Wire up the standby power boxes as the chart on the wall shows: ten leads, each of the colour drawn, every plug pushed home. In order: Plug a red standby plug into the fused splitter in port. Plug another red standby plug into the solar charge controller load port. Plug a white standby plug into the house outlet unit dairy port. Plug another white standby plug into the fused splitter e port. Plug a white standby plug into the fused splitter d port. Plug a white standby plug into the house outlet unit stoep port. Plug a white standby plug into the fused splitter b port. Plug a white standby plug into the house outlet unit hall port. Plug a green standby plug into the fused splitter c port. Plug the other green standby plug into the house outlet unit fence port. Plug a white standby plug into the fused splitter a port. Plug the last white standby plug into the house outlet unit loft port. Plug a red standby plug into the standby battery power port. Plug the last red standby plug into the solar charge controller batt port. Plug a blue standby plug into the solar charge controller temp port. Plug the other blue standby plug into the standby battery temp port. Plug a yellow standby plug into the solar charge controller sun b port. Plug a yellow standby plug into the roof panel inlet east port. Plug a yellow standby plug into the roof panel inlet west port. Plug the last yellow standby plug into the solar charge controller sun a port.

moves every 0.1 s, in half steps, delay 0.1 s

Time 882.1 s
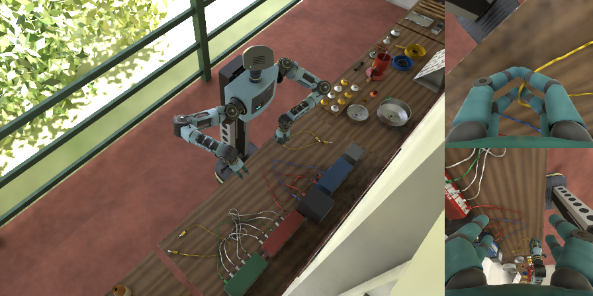C558 R503860447522596516442500581088t519448631i519552631m481552631r481448631e432816487 L575934537500600501599500515000t519504630i519494631m481497630r481507630e633862584

L491522501
hold
hold
L499500503
hold
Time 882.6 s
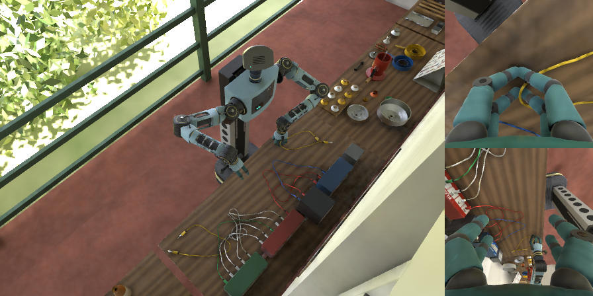C558 R503860447522596516442500581088t519448631i519552631m481552631r481448631e432816487 L573939537500600500599500515000t519504630i519494631m481497630r481507630e631865583

hold
Lt500483490i500527483m500525483r500474484
Lt500496496i500512492m500509493r500489493
Lt500511500i500492499m500490499r500507499
Lt500516501i500485501m500483501r500514501
hold
Li500490501
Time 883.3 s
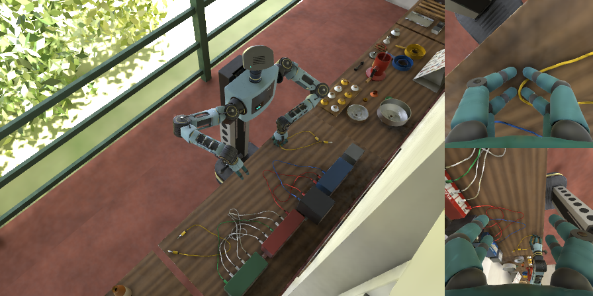C558 R503860447522596516442500581088t519448631i519552631m481552631r481448631e432816487 L573939537500600500599500515014t519516631i519486631m481486630r481514630e631865583

hold
Lr500502500
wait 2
L499490503
L499478503
L504454502
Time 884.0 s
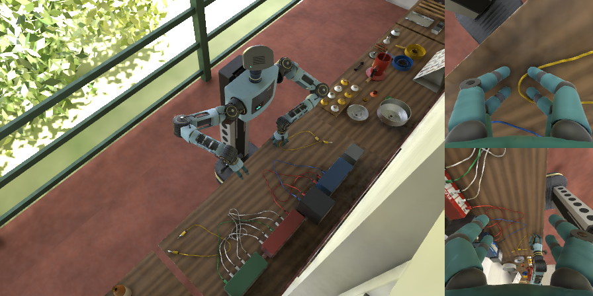C558 R503860447522596516442500581088t519448631i519552631m481552631r481448631e432816487 L573939537500600500599500515025t519521631i519479631m481480631r481521631e631865583

L509426503
L536414510500494500500
L576418519503484501500
L617440527503472501500
L646464534506460501500
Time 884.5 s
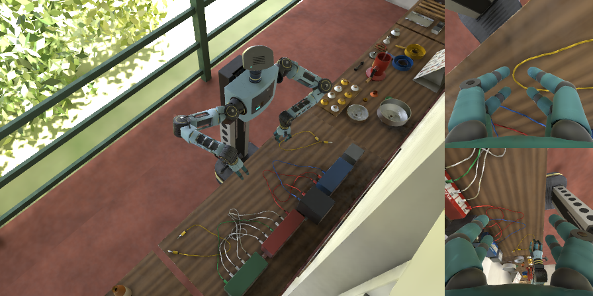C558 R502860447522596516442500581088t519448631i519552631m481552631r481448631e432816487 L578926538500600500598500518025t519521631i519479631m481479631r481521631e636858587

L658484538506452501500
L664494539506448501500e510454616
L664502539504446499500e501458603
L664506539503448501500
L647520536503456501500
